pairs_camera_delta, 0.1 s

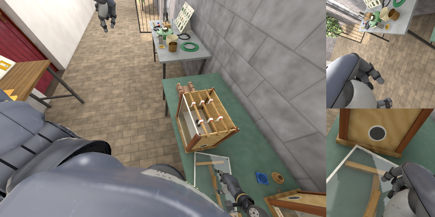R 306 411 615, -25 50 83, 16 -82 55, 55, tips 15 0 125, 15 96 126, 6 44 74, -10 40 66, -21 39 60. L -233 -353 467, -29 43 85, -36 78 -51, 16, tips 15 -25 124, 16 -68 126, 6 -43 74, -10 -40 66, -21 -39 59. Base. Head 21 56. Camera 1528, 0 -55 -83

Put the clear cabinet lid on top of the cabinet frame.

R: position x=+0 y=+9 z=+13 rotation rx=+0.0 ry=+0.1 rz=+0.2 grip=-5 thumb thumb_x=+0 thumb_y=+3 thumb_z=+0 index index_x=+0 index_y=-3 index_z=+0 middle middle_x=+0 middle_y=+0 middle_z=+0 ring ring_x=+0 ring_y=+0 ring_z=+0 little little_x=+0 little_y=+0 little_z=+0 | L: position x=+0 y=+0 z=+0 thumb thumb_x=+0 thumb_y=+0 thumb_z=+0 index index_x=+0 index_y=+0 index_z=+0 middle middle_x=+0 middle_y=+0 middle_z=+0 ring ring_x=+0 ring_y=+0 ring_z=-1 little little_x=+0 little_y=+0 little_z=+0 | base forward=+0 left=+0 turn_left=+0.0 | head pan=-0.1 tilt=+0.0
